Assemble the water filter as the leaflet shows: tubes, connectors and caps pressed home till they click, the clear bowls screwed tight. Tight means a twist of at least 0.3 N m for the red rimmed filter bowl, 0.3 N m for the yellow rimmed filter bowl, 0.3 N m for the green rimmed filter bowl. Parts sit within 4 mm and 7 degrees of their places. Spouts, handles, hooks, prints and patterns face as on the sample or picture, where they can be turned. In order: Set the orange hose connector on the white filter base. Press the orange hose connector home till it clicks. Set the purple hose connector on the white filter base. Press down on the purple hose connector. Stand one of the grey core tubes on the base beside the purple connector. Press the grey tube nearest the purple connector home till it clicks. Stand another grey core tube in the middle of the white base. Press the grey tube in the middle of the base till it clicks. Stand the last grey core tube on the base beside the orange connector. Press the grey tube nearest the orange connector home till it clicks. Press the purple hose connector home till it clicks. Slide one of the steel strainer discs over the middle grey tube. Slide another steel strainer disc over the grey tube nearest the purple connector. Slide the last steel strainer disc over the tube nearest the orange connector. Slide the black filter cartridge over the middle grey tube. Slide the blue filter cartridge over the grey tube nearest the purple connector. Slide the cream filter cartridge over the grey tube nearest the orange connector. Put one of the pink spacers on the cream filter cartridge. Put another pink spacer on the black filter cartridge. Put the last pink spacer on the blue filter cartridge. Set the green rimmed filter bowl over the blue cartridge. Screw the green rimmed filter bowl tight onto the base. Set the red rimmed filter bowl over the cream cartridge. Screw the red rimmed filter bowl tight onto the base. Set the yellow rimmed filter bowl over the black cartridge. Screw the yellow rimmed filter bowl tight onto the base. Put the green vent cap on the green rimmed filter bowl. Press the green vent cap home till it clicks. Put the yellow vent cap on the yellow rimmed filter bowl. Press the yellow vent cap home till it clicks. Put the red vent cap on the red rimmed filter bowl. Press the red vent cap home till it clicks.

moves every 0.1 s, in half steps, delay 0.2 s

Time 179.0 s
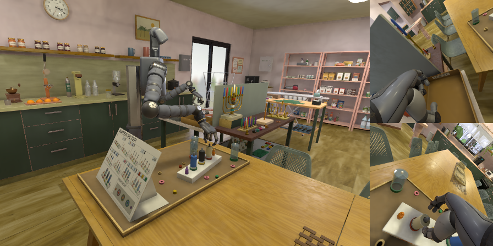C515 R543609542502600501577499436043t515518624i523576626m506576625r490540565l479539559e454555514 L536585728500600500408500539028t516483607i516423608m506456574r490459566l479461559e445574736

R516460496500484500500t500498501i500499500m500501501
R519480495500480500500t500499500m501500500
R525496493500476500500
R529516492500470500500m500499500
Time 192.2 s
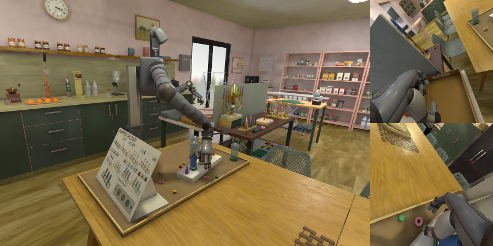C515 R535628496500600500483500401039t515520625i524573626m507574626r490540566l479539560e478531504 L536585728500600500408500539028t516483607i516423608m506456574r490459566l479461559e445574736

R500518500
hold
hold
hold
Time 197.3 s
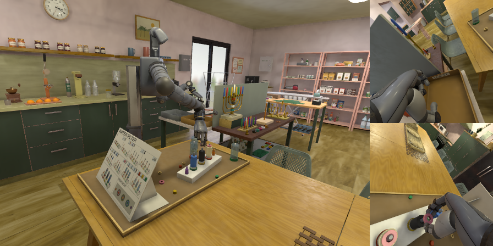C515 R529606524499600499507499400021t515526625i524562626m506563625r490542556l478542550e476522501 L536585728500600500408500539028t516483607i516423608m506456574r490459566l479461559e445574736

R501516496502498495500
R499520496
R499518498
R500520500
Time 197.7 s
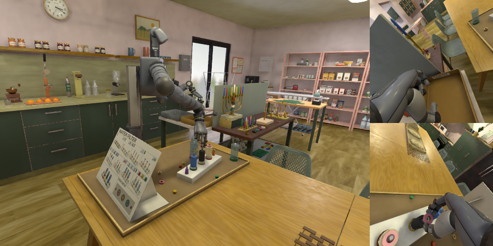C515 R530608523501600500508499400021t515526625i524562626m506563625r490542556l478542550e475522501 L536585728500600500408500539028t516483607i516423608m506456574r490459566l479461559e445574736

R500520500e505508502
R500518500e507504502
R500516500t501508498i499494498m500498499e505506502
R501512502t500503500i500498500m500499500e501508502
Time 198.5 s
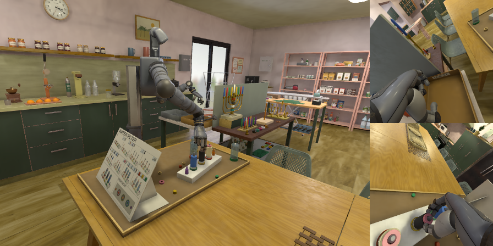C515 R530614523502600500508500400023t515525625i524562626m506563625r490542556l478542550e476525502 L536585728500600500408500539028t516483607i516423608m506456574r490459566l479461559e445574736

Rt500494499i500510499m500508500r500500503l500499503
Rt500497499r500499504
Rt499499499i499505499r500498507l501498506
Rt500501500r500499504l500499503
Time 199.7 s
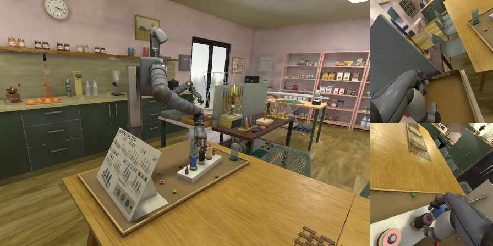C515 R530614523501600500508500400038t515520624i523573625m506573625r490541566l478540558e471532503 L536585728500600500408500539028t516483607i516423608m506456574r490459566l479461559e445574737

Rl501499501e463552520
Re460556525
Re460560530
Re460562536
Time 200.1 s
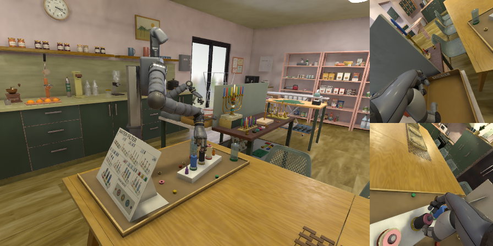C515 R530614523501600500508500400038t515520624i523573625m506573625r490540566l479539560e464541506 L536585728500600500408500539028t516483607i516423608m506456574r490459566l479461559e445574736

Re464562541
Re476542532
hold
hold
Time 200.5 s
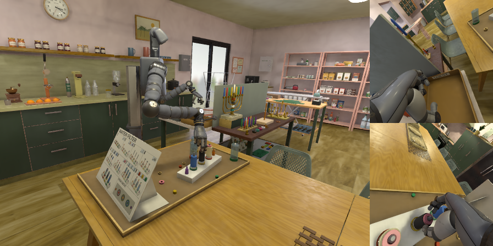C515 R530614523501600500508500400038t515520624i523573625m506573625r490540566l479539560e455554513 L536585728500600500408500539028t516483607i516423608m506456574r490459566l479461559e446574737

hold
R500500500
R500498500
R498486501
R498470501m500501500
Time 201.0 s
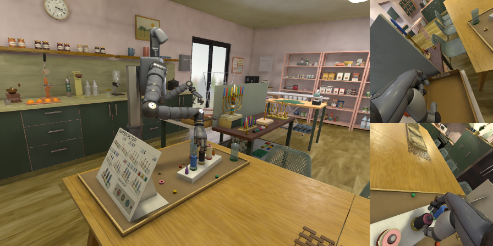C515 R530614523502600500508500400038t515520624i523573625m506573625r490540566l479539560e454556515 L536585728500600500408500539028t516483607i516423608m506456574r490459566l479461559e445574736

R494456496500502500500
R485450488500506500500
R462462471501512502500
R439478454501520502500
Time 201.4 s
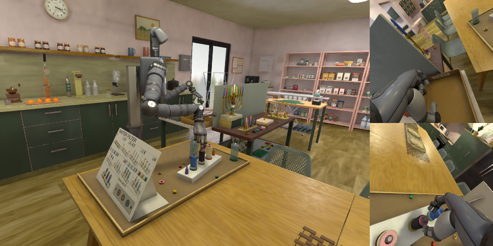C515 R529609523502600500508499400038t515520624i523573625m506573625r490540566l479539560e454554513 L536585728500600500408500539028t516483607i516423608m506456574r490459566l479461559e445574736

R424496443500526500500e428478496
R415506437500528500500e421480505
R413510436501530502500e419484512
R412510434499530503500e422488520
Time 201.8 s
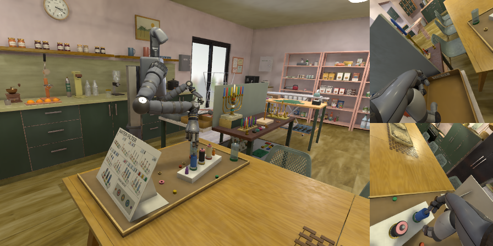C515 R518603514501600500494500400038t515520624i523573625m506574625r490540566l479539560e443549511 L536585728500600500408500539028t516483607i516423608m506456574r490459566l479461559e445574736

R413512436499530503500e428490524
R415512435498528501500e433490527
R420518440498526501500e443492525
R424526445499524503500e456496525
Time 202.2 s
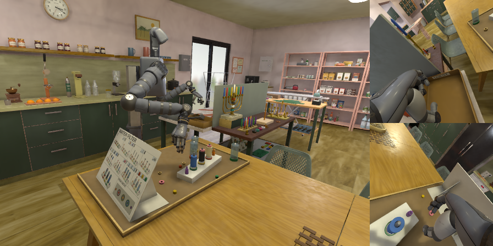C515 R497606499500600500470500405038t515520624i523573625m506574625r490540566l479539560e426546515 L536585728500600500408500539028t516483607i516423608m506456574r490459566l479461559e445574736

R435536451501522502500e468502522
R444546459500520500500e478508521
R454558468498516501500e489514517
R463566475498512501500e498518513
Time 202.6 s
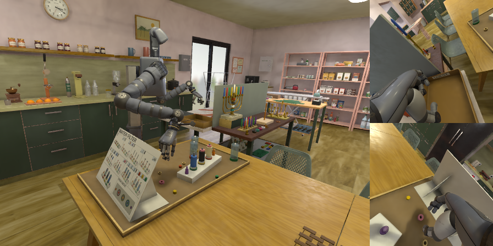C515 R483611488500600500456500410038t515520624i523573625m506574625r490540566l479539560e416545520 L536585728500600500408500539028t516483607i516423608m506456574r490459566l479461559e445574736

R474570482500508500500e507522512
R483570487500506500500e513526512
R491560493e514524510
R497546497e513520506
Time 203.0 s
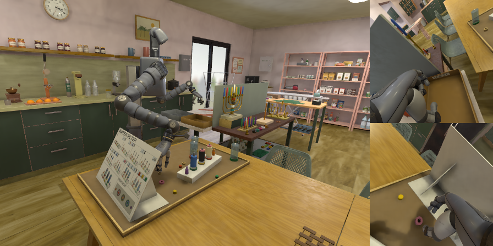C515 R475625482499600500447500415038t515520624i523573625m506574625r490540566l479539560e415549524 L536585728500600500408500539028t516483607i516423608m506456574r490459566l479461559e446574737

R500530500e510514505
R500518500e505508502
R500506500
R500500500500502500500
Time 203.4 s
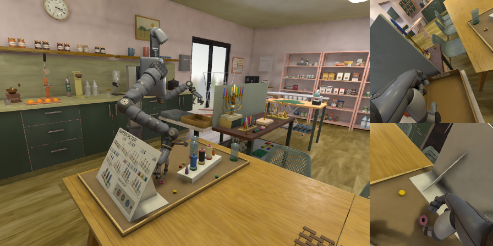C515 R474635481499600500446500416038t515520624i523573625m506574625r490540566l479539560e418553525 L536585728500600500408500539028t516483607i516423608m506456574r490459566l479461559e445574737

hold
R500500500
hold
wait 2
R500508500
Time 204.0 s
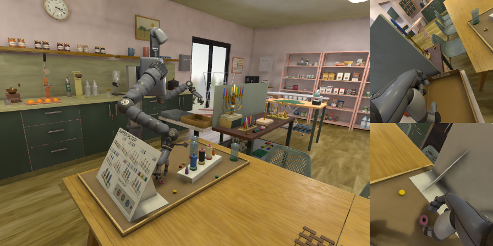C515 R474636481499600500446500416038t515520624i523573625m506574625r490540566l479539560e418554525 L536585728500600500408500539028t516483607i516423608m506456574r490459566l479461559e446574737

R498516501
R498524501497500499500
R498528501
R500526500
R500518500t500504500i500497500m500496500
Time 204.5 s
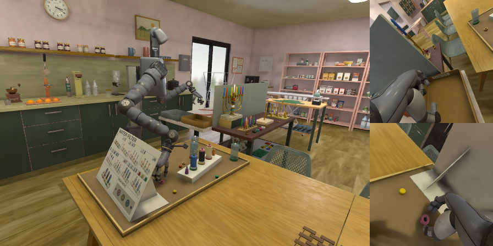C515 R473639481500600499446499416038t515520624i523573625m506574625r490540566l479539560e419555526 L536585728500600500408500539028t516483607i516423608m506456574r490459566l479461559e446574737

R500510500t500505500i500496500m500495500
R500506500m500495500
Rt500504500i500496500m500495500
Rt500504500i500496500m500495500
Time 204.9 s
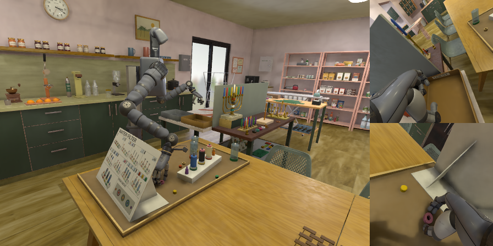C515 R473643481500600499446499416033t515523624i523571625m506571625r490540566l479539560e420557527 L536585728500600500408500539028t516483607i516423608m506456574r490459566l479461559e446574737

Rt500505500m500495500
Rt500505500i500496500m500495500
Rt500506500m500495500
Rt500504500i500496501m500499500
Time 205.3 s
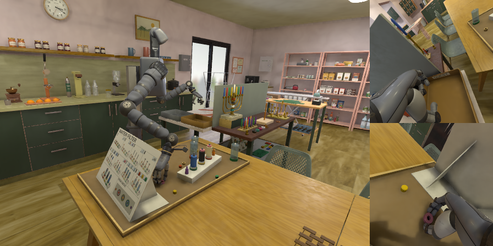C515 R474643481500600499446499416026t515525625i523566625m506565625r490540566l479539560e420558527 L536585728500600500408500539028t516483607i516423608m506456574r490459566l479461559e446574737

R497500499t500502499i500496500
R497490499t500505499i501500500m500498499
R500474500t501509498i500499499m500495499r500500499l500500499
R505450502500496500500t501514497i499497499m500494498r500500497l500500497e486472486
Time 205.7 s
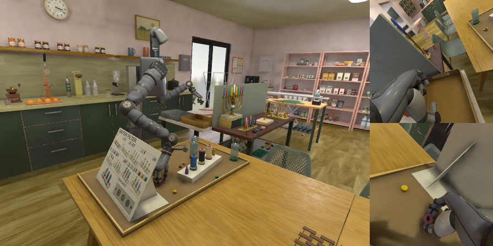C515 R474643481500600499446499416023t515525625i523563626m506563626r490540566l479539560e420557527 L536585728500600500408500539028t516483607i516423608m506456574r490459566l479461559e446574737

R509434507500494500500i499495499l501500497e483464483
R522428513500488500500t500511497m499493497r500500497e485466482
R535430521500482500500t500510498i499495498r500500497l501501497e491472482
R551436528500474500500i499495498r500500497e501474478
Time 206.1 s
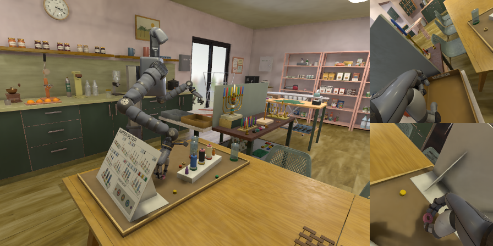C515 R474634482500600499448499415021t515528625i524564626m507563626r490540564l479539558e417552525 L536585728500600500408500539028t516483607i516423608m506456574r490459566l479461559e445574736

R561446533500468500500e511478477
R568454539500464500500m500494498r500500497l500500498e520482473
R571456542500462500500e526482471
R573456542502462499500
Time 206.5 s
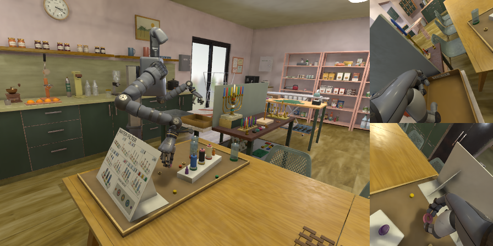C515 R484620487500600499464499407021t515527625i523563625m506562625r490540561l479540555e417547521 L536585728500600500408500539028t516483607i516423608m506456574r490459566l479461559e445574737

R573456542502462499500t500512497m500495498r500501498l500501498
R573458542500462500500
R570458540500462500500e542482470
R565464538500466500500r499501499l500501499e542480470
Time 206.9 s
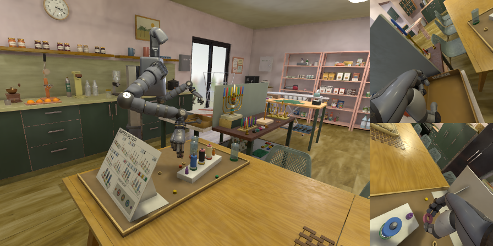C515 R500611497501600499491499400021t515527625i523563625m506562626r491540559l479540553e423544515 L536585728500600500408500539028t516483607i516423608m506456574r490459566l479461559e445574737

R557472533500470500500e539486477
R538492522502480499500e525492487
R519510510502490499500t501511498m500494498r500501499
R508518504
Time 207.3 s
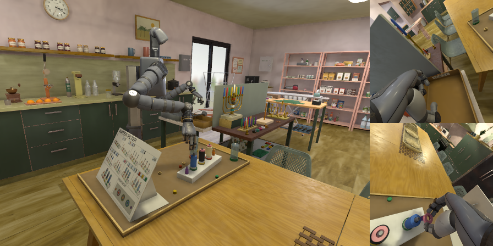C515 R513603505500600499517499401021t515527625i523564625m506562626r490541557l478541551e432540509 L536585728500600500408500539028t516483607i516423608m506456574r490459566l479461559e445574737

R503514501
hold
hold
hold
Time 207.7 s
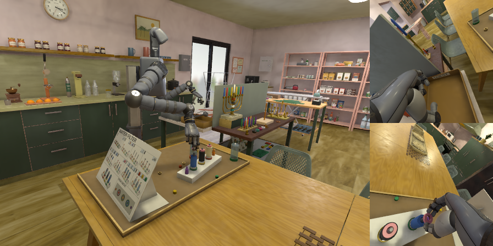C515 R516606506501600500521499402021t515527625i523564625m506562626r490542556l478541551e434541509 L536585728500600500408500539028t516483607i516423608m506456574r490459566l479461559e445574737

hold
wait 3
R501508496498498501500
R500516494497498503500
R501520496
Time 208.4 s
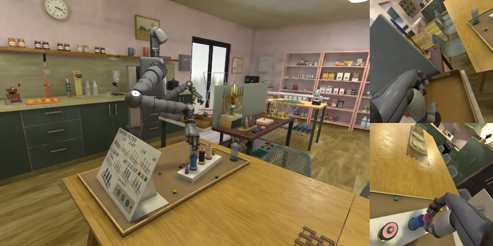C515 R516606506501600500521499402021t515527625i523564625m506562626r490542556l478541551e434541509 L536585728500600500408500539028t516483607i516423608m506456574r490459566l479461559e445574736

R499518498
R500518500
R500518500
R500518500
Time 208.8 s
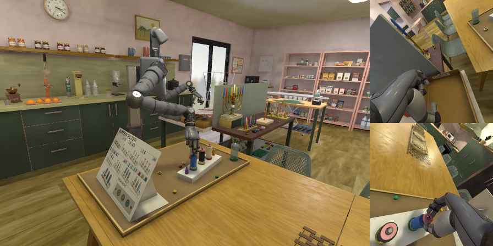C515 R516610505499600498522498402021t515527625i523564625m506562626r490542556l478541551e435542509 L536585728500600500408500539028t516483607i516423608m506456574r490459566l479461559e445574736

R500518500t500508498i500497499m500495498r500501500e506502500
R500512500t500503500i500499500m500498500
R500506500t500499500i500501500m500501500r500499500
Rt500498500i500502500m500502500r500499500
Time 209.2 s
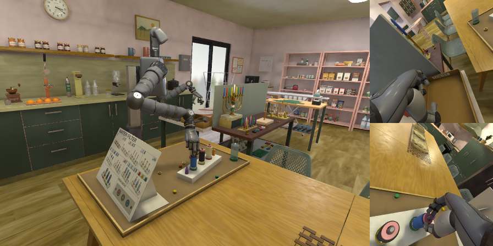C515 R516614505499600498522498402021t515527625i524564625m506562626r490542556l478541551e436543509 L536585728500600500408500539028t516483607i516423608m506456574r490459566l479461559e445574736

Rt500497500i500504500m500504500
Rt500496500i500505500m500505500
Rt500494499i500508500m500509499r500499504l500500503
Rt500496499i500505500l500499503
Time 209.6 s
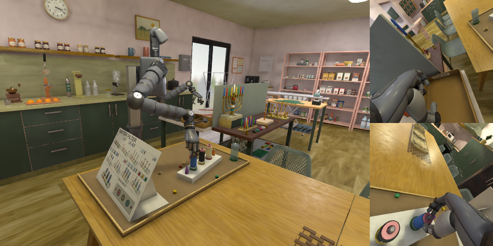C515 R516614505499600498522498402026t515525625i524566625m506564626r490541556l478541551e436543509 L536585728500600500408500539028t516483607i516423608m506456574r490459566l479461559e445574736

Rt500498499r500499507l501498506
R500496500m500501500l500499503
R500486500t500501500r500500504l500500503
R501474502t500496500i500505500m500504500l500500502
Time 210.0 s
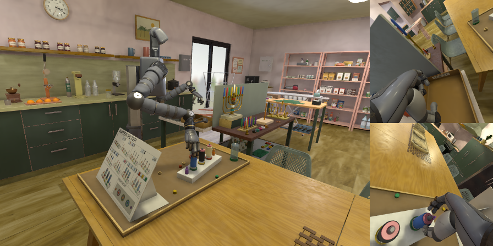C515 R516614505499600498522498402038t515520624i524573625m506573625r490540561l478540554e436543509 L536585728500600500408500539028t516483607i516423608m506456574r490459566l479461559e445574736

R504458505t500488500i500513500m500513500r500500502
R512450510500496500500t500486500i500514500m500514500e509482488
R534456524500488500500t500490500l500500501e530484483
R557470539501482502500e555492482
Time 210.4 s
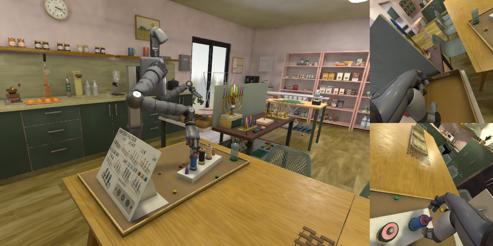C515 R517609506499600498522498402046t515516624i524578625m506578625r490540565l478540558e436542509 L536585728500600500408500539028t516483607i516423608m506456574r490459566l479461559e445574736

R574486552501478502500e575498483
R584496556500474500500e586502490
R588500560502474499500l501499501
R586500560502472499500
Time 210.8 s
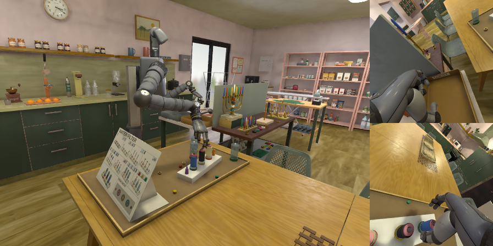C515 R529602515499600498536499407066t515506624i524587625m506587625r490540566l478540559e446540505 L536585728500600500408500539028t516483607i516423608m506456574r490459566l479461559e445574737

R585500563502472499500
R587500562502472499500
R588500561501472497500
R587502562501474497500
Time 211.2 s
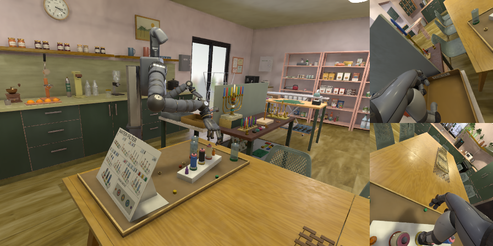C515 R548602528499600499554499416066t515506624i524587625m506587625r490540566l479539560e463545508 L536585728500600500408500539028t516483607i516423608m506456574r490459566l479461559e445574736

R587502562502474499500
R587500562502472499500
R586500560501472497500
R583500559501474497500
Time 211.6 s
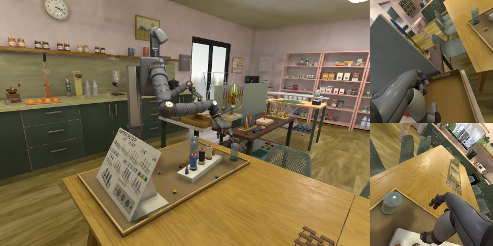C515 R566603541499600499569500428066t515506624i524587625m506587625r490540566l479539560e477555517 L536585728500600500408500539028t516483607i516423608m506456574r490459566l479461559e445574736

R575504554502476499500
R563508545502480499500e548504533
R540516528499486498500
R519522512499494498500
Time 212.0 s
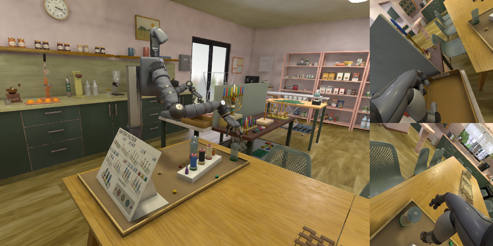C515 R583603554499600500582500442066t515506624i524587625m506587625r490540566l479539560e491559527 L536585728500600500408500539028t516483607i516423608m506456574r490459566l479461559e445574736

R506522504
R501514502
hold
R500502500
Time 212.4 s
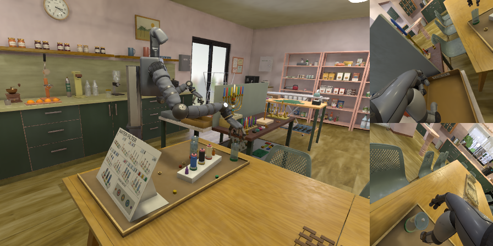C515 R588607556500600499584500446066t515506624i524587625m506587625r490540566l479539560e495560531 L536585728500600500408500539028t516483607i516423608m506456574r490459566l479461559e445574737

hold
hold
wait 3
R500514500
R499530498
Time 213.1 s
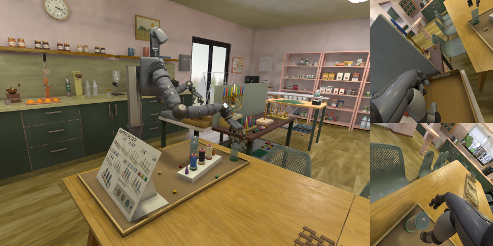C515 R588608556500600500584500446066t515506624i524587625m506587625r490540566l479539560e495561531 L536585728500600500408500539028t516483607i516423608m506456574r490459566l479461559e445574737

R499548498
R500554500
R500548500
R500534500t500504500i500495500m500496500
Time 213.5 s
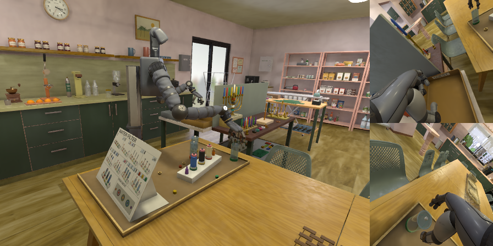C515 R588614556500600500584500446066t515506624i524587625m506587625r490540566l479539560e494562533 L536585728500600500408500539028t516483607i516423608m506456574r490459566l479461559e445574737

R500518500t500505500i500494500m500495500
R500506500m500495500
Rt500505500i500495500m500495500
Rt500504500i500495500m500495500
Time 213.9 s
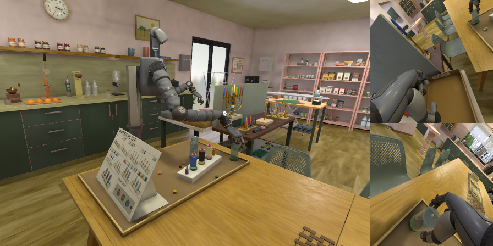C515 R588621556500600500584500446060t515509624i524584625m506584625r490540566l479539560e494565535 L536585728500600500408500539028t516483607i516423608m506456574r490459566l479461559e445574737

Rt500504500i500495500m500495500
Rt500504500i500495500m500495500
R499500498t500499500i500495500m500495500
Rt500503500i500499500m500499500
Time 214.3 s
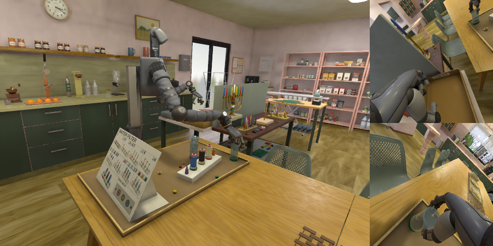C515 R588622556500600500584500446050t515513624i524578625m506579625r490540566l479539560e494565535 L536585728500600500408500539028t516483607i516423608m506456574r490459566l479461559e445574737

Rt501511499i499497500m500497499r500500498l500501498
Rt502521497i499494499m500494498r500500497l500500497
R500498500t502521496i499491498m500491497
R500488500t501521496i499488498m500489497r500500497l501500497
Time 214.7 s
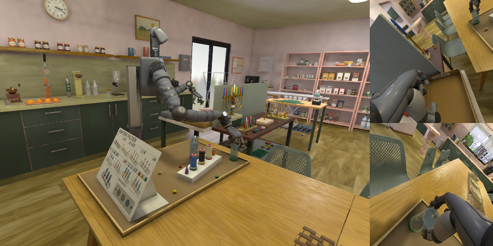C515 R588622556500600500584500446048t515514625i524576625m506577625r490540566l479539559e493565535 L536585728500600500408500539028t516483607i516423608m506456574r490459566l479461559e445574737

R500472500m500488497r500500497
R497452499l501501498
R495438498r500500497l500500498
R489428493
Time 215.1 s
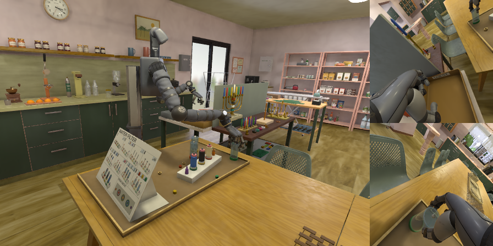C515 R588619556500600500584500446045t515516624i524576625m506577625r490540562l479539556e494564534 L536585728500600500408500539028t516483607i516423608m506456574r490459566l479461559e445574737

R483422487r500500497l500500498e496470465
R474424482501502502500e490468461
R466432476501504502500e484470461
R457442471501506502500t501521496r499501499l500501499
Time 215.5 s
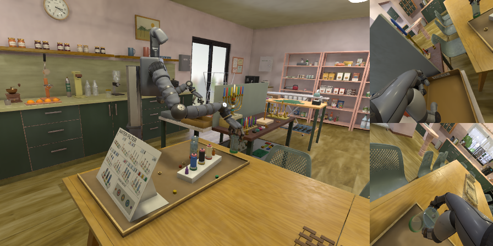C515 R586606555500600500584499446045t515516624i524576625m507576625r491540559l479539554e493560529 L536585728500600500408500539028t516483607i516423608m506456574r490459566l479461559e445574737

R452448467500506500500
R445456460500506500500
R436466453500506500500r500501499l500501499
R428476448500508500500
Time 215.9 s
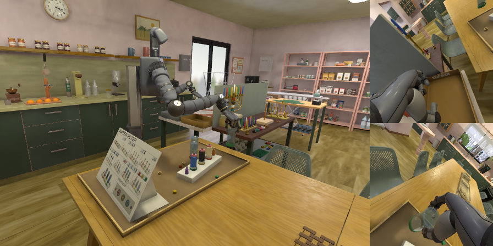C515 R578592549500600500582500443045t515516624i524576625m507576625r490540557l479540552e488553520 L536585728500600500408500539028t516483607i516423608m506456574r490459566l479461559e445574736

R423482447501508502500
R432486453501506502500r500502499e440422445
R445490460500506500500e455410453
R452494467500506500500e462420465
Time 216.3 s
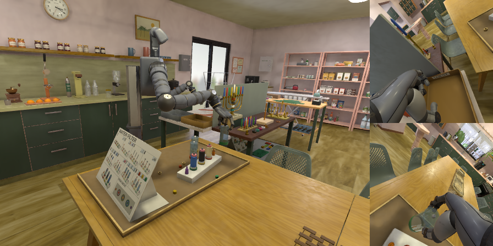C515 R562585538500600500579500438045t515516624i524576625m507576625r490541556l478541551e475543508 L536585728500600500408500539028t516483607i516423608m506456574r490459566l479461559e445574736

R450494467501504502500e447466483
R444494463501504502500e424522502
R437494457501506502500
R430492449498508501500
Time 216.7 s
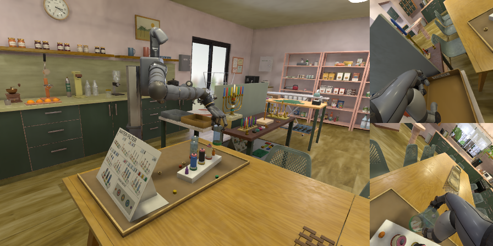C515 R551583530501600500576500436045t515516624i524576625m507576625r490543556l478541551e464528501 L536585728500600500408500539028t516483607i516423608m506456574r490459566l479461559e445574737

R422490443498510501500
R416488439498510501500
R413488438498510501500e391538551
R421492446498508501500e408540557
